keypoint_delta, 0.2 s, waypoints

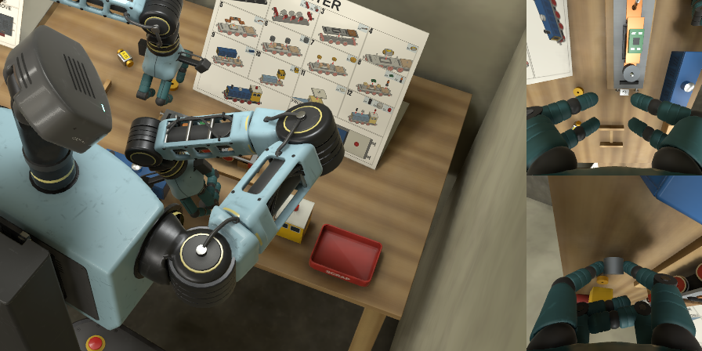R -13 1423 852, 53 85 1, -2 0 100, 20, tips 19 -19 131, 19 17 131, -19 -19 81, -19 12 105. L -113 1347 1049, 0 100 0, -36 0 -93, 35, tips 18 26 110, 19 -26 110, -19 -26 110, -19 26 110. Base. Camera 1459, 5 84 54, 100 -6 0

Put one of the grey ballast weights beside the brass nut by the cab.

R493510493532477531528477501t500507498i500488496m500498504r500510487 L500500500t501501500i500500500m500500500r500500500 B500500500
